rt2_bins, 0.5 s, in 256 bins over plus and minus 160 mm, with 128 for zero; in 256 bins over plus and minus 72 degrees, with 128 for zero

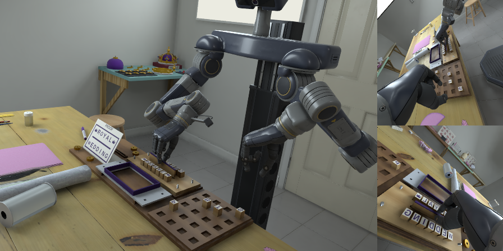R 435 -26 67, 15 -4 -99, 99 -3 15, 0, tips 15 39 124, 16 54 125, 6 45 64, -10 42 58, -22 41 53. L 416 330 185, 0 0 -100, -31 95 0, 13, tips 15 -27 124, 15 -67 126, 7 -44 74, -10 -40 66, -21 -39 59. Base. Camera 1062 742 530, -66 -69 -32, -74 66 10

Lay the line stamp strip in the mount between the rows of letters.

0 128 129 121 129 128 128 255 128 128 128 128 128 128 128 128 128 128 128 128 128 128 128 128 128 128 128 128 128 219 128 128 128 128 128 128 128 128 128 128 128 128 128 128 128 128 128 128
